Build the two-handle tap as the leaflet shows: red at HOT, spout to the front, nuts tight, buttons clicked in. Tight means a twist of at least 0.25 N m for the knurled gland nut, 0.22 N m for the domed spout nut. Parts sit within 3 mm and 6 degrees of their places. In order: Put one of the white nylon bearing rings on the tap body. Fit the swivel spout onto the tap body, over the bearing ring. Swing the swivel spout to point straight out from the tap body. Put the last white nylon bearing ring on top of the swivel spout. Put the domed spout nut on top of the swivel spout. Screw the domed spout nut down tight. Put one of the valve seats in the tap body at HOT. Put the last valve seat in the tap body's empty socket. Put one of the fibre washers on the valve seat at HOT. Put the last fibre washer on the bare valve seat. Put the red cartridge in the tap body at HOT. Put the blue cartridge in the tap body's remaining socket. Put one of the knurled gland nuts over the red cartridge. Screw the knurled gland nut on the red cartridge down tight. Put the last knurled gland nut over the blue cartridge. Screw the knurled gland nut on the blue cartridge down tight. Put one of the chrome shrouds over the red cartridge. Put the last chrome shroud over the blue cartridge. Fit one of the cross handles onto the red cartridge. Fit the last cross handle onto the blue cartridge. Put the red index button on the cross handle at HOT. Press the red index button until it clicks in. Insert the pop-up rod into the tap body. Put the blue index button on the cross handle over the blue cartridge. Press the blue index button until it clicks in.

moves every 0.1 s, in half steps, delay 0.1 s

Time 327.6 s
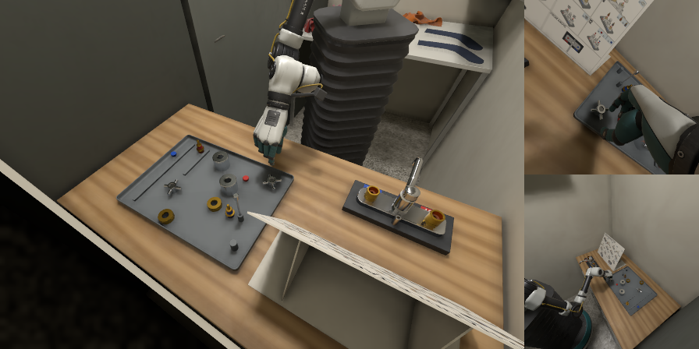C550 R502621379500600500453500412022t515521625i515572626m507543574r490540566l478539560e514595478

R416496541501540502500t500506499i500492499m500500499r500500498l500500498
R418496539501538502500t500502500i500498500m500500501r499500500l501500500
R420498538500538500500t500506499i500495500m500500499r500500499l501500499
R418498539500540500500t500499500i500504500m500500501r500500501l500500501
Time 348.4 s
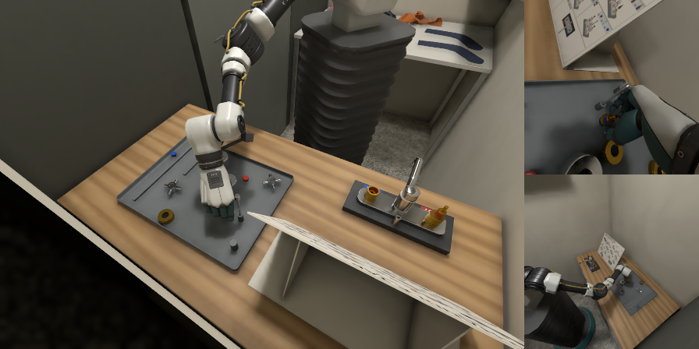C550 R473636341500600500524500403019t515523624i515571625m506543574r490540566l479539559e487567439

hold
R503496503
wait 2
Rt500505500i500495500
hold
Ri500494500
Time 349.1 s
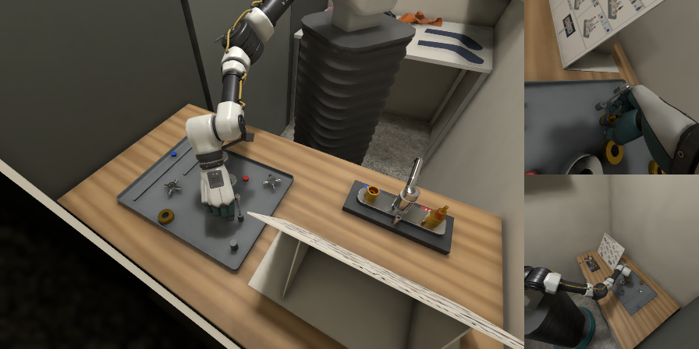C550 R473636341500600500524500403015t515526624i515568626m506543574r490540566l479539559e486567439

Rt500504500i501494500
Rt500504500i501494500
Rt500504500i501494500
Rt500504500i500494500
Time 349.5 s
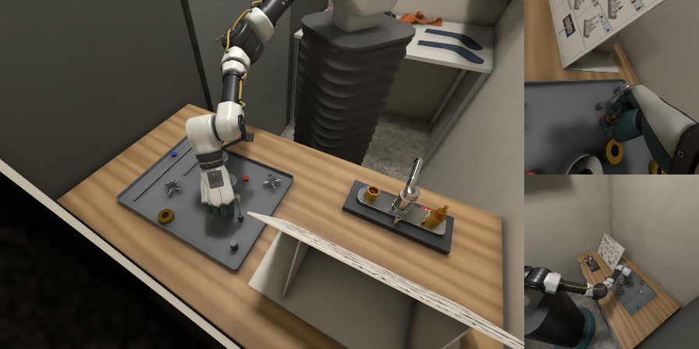C550 R473636341500600500524500403008t515530624i516562626m506544574r490540566l479539559e486567439

Rt500502499i500497499
Rt500506498i501493497m500500498r500500498l500500499
Rt501511497i502490496m500500497r500500497l500500497
Rt501512496i502490496m500500497l501500497
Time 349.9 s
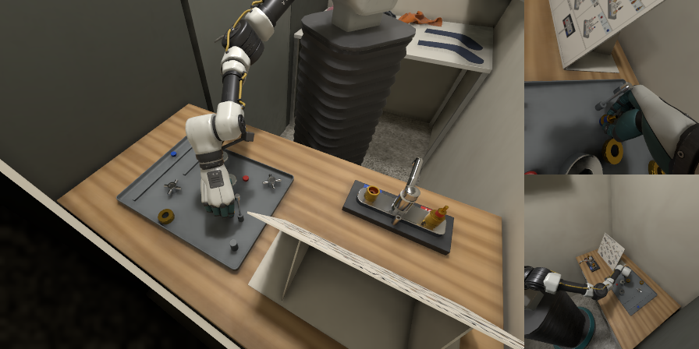C550 R473636341500600500524500403006t515531624i516560626m506544574r490540566l479539559e486567439

Ri501490497m500500497r500500497
R503484503m500500497r500500497l501501497
R503464503m500500497
R501442502t501510497i502488496m500500497r500500497l500500498
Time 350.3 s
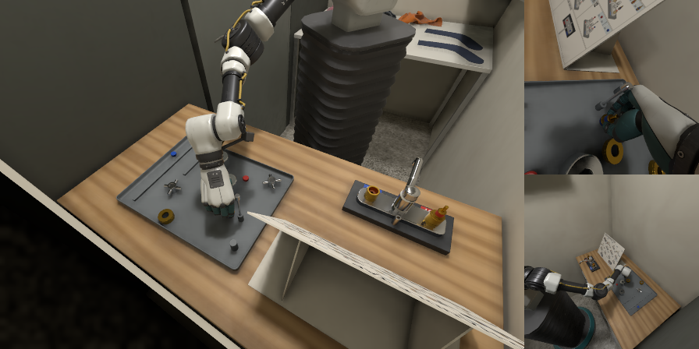C550 R473635341500600500524500403005t515532624i516560625m506544570r490540562l479539556e486567440

R501426502m500500497r500501497l500500498
R501416502
R503414503m500500497r500501498l500501498
R506412500
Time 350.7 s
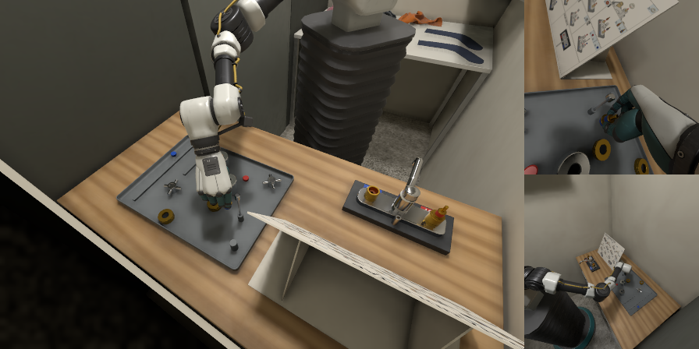C550 R473622341500600499524499403005t516532624i516560625m507544566r490541558l479540553e478557442

R514412497m500500497r499501498l500501499
R528412488
R548418479500498500500
R564434470t500510497m500501499r500502499l500501499
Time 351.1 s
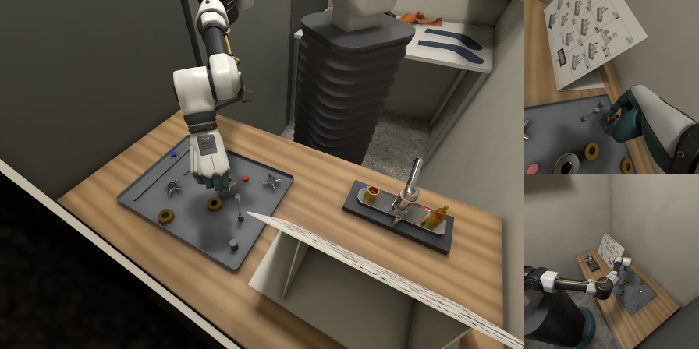C550 R477603339500600500524500403005t516532624i516560625m507544563r490542556l478541551e472539441

R574454464
R585468458
R596474459500498500500
R607478461
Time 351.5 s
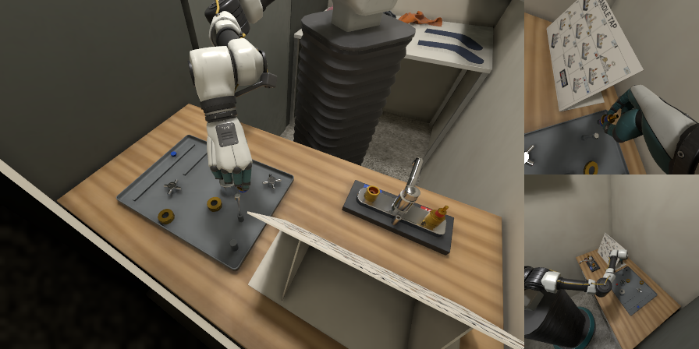C550 R489595332500600499525499403005t515532624i516560625m507545562r490543556l478542551e480553436

R616478473501498502500
R616478488501498502500
R616478505
R614480518
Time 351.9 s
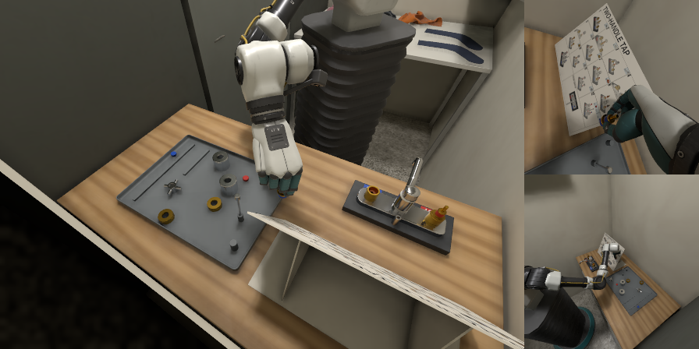C550 R512591326500600500527500404005t515532624i516560625m507545562r490543556l478542551e499568425

R614482531500498500500
R612482538
R608484545
R608484550
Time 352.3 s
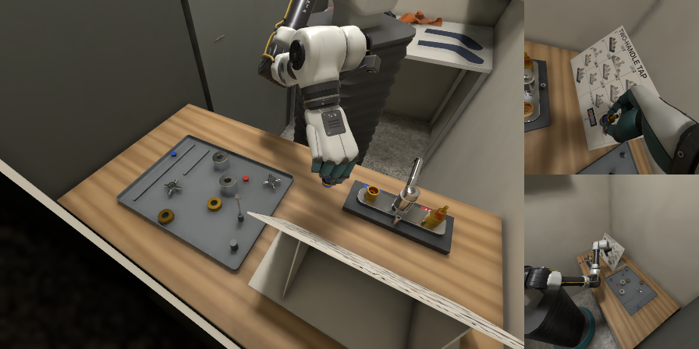C550 R534588331499600500527500404005t515532624i516560625m507545562r490543556l478542551e513578423

R607486552500498500500
R605492553
R600512550
R591538545
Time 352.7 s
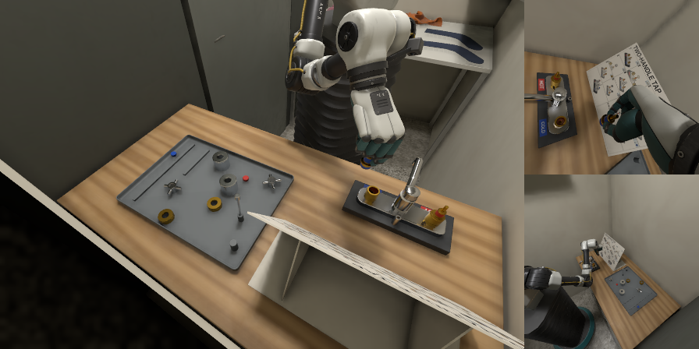C550 R556586341499600499528499404005t515532624i516560625m507545562r490543556l478542551e533587425

R564574533502498499500
R536598519
R511606509
R504596505
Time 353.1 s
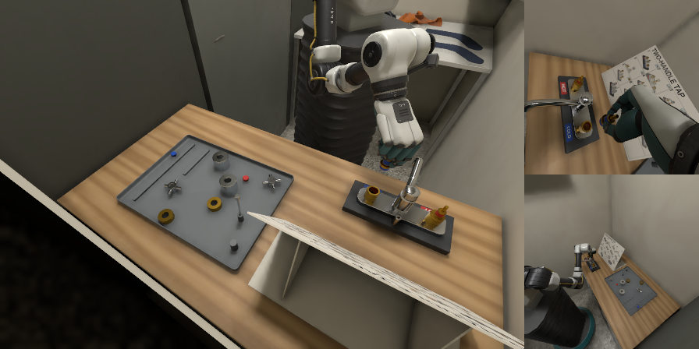C550 R570600347500600500529500404005t515532624i516560625m507545562r490543556l478542551e549595435

R501572502
R503544503
R503522503
R503510503
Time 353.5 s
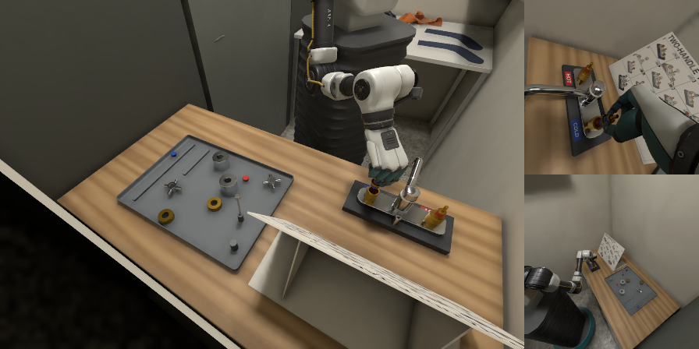C550 R570616347500600500529500404005t515532624i516560625m507545562r490543556l478542551e548598442

hold
R501498502
hold
hold
hold
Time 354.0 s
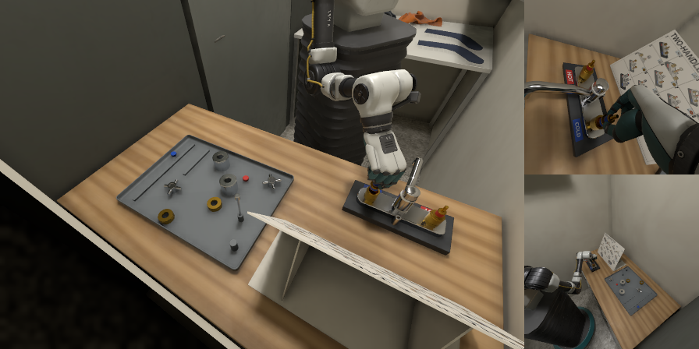C550 R570618347500600500529500404005t515532624i516560625m507545562r490543556l478542551e548598443

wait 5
R503500501
R503504501
R503508501
R503508501
R503508503
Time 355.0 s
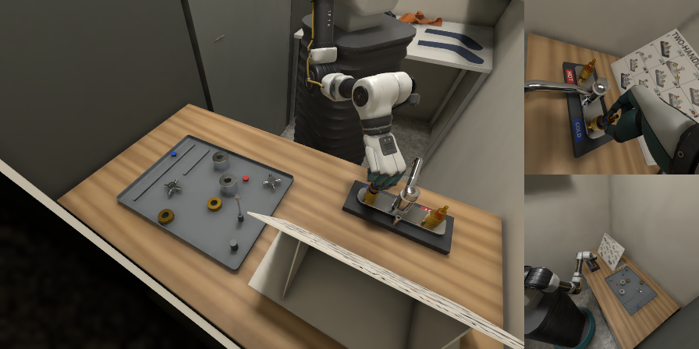C550 R570619347500600500529500404005t515532624i516560625m507545562r490543556l478542551e548599443

R501506504
hold
R501498502
hold
hold
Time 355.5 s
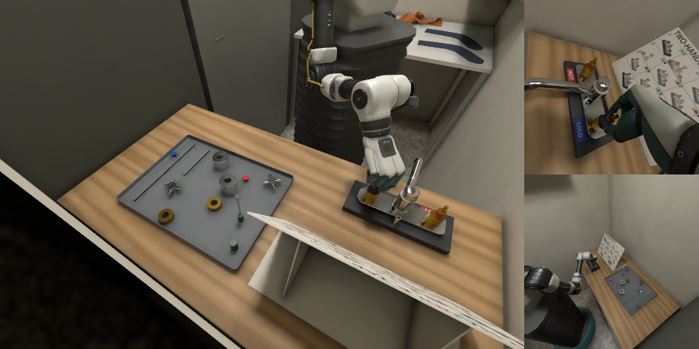C550 R570621347500600500529500404005t515532624i516560625m507545562r490543556l478542551e548599444

hold
R501504502
R501510502
R501514502
R501518502500500500500
R503518501
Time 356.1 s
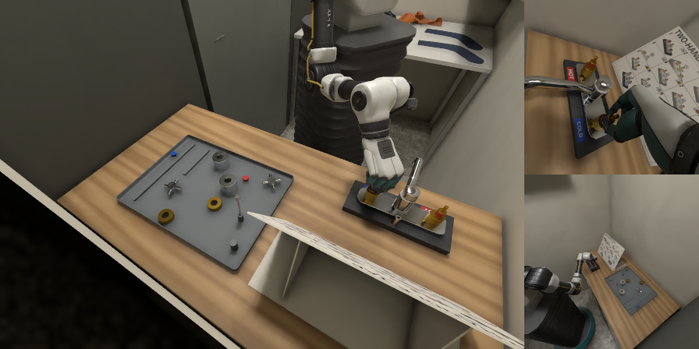C550 R570622347500600500529500404005t515532624i516559625m507545562r490543556l478542551e548599444

R501522504
R501526504
R501526504t502510498
R501526502
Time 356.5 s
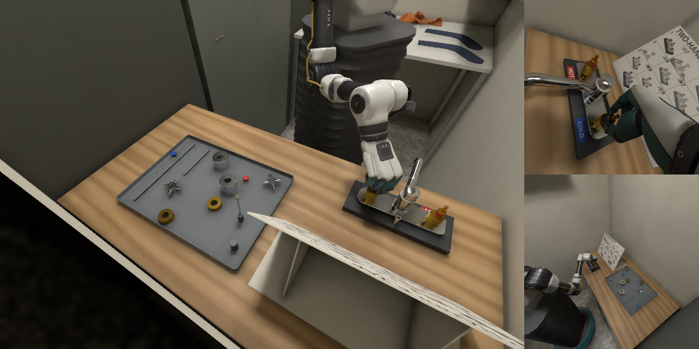C550 R570624347500600499529499404005t515531624i516559625m507545562r490543556l478542551e548599445

R501530504
R501534504
R501536504
R501538504
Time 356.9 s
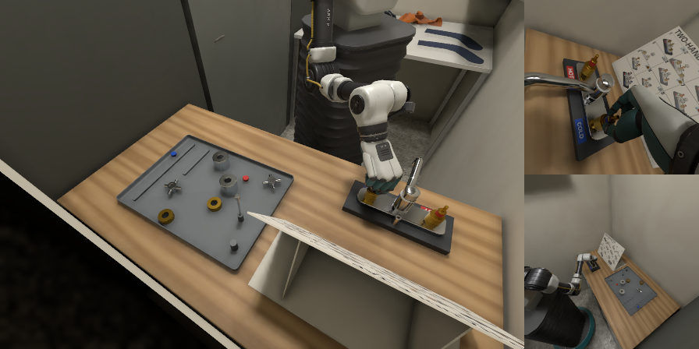C550 R570624347500600497529497404006t515530624i516557624m507545562r490543556l478542551e548599445

hold
hold
R502500499504500501500t501509498i501494498
R501500504t500503500i500498500
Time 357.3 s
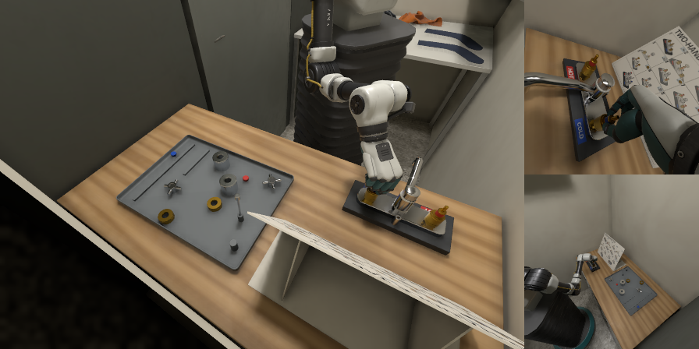C550 R570624347500600498529498404006t515530624i516558624m507545562r490543556l478542551e548599444

Rt500498500i500501500
R502496506t500497500i500504500
R502482506t500495500i500507500m500500501
R499462504500502500500t500481499i499522500m500500502r500499502l500499501
